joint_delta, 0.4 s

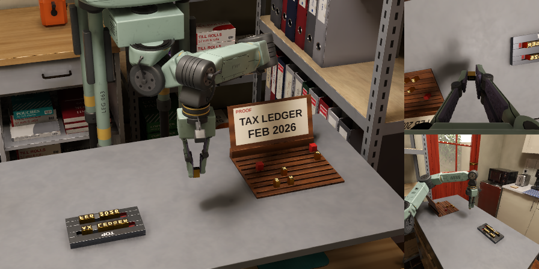R joints -48 111 75 96 67 102 -40, 712 -35 134, 0 0 -100, -22 -97 0, 16. Torso joints 597. Base. Camera 1943 -467 998, -81 29 -51, 34 94 0

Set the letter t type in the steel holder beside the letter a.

R611487508471519506663496
